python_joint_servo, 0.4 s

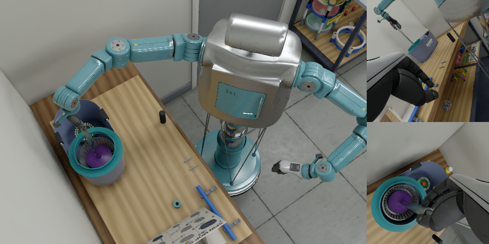R joints 116 61 -109 54 89 -104 104, 457 -567 449, 14 44 -89, -39 -80 -46, 19, tips 15 30 124, 21 62 124, 4 64 125. L joints 12 72 -40 110 125 -50 -87, 299 242 208, 2 -34 -94, -7 94 -34, 2, tips 15 -34 124, 16 -59 125, 6 -44 74. Torso joints 465. Base. Camera 956 50 1775, -43 -16 -89, -31 95 -2
right.servo_j([2.022, 1.072, -1.897, 0.939, 1.549, -1.819, 1.807])
right.gripper.move(0.019)
right.move_thumb(0.015, 0.030, 0.124)
right.move_index(0.021, 0.062, 0.124)
right.move_middle(0.004, 0.064, 0.125)
left.servo_j([0.211, 1.264, -0.692, 1.917, 2.177, -0.865, -1.527])
left.gripper.move(0.002)
left.move_thumb(0.015, -0.034, 0.124)
left.move_index(0.016, -0.059, 0.125)
left.move_middle(0.006, -0.044, 0.074)
torso.move(0.465)
base.move(0.000, 0.000, 0.000)

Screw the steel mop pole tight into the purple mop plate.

right.servo_j([2.001, 1.074, -1.871, 0.929, 1.666, -1.891, 2.579])
right.gripper.move(0.004)
right.move_thumb(0.015, 0.039, 0.122)
right.move_index(0.021, 0.059, 0.123)
right.move_middle(0.004, 0.060, 0.123)
left.servo_j([0.215, 1.260, -0.694, 1.915, 2.173, -0.867, -1.522])
left.move_thumb(0.015, -0.035, 0.124)
left.move_index(0.015, -0.059, 0.125)
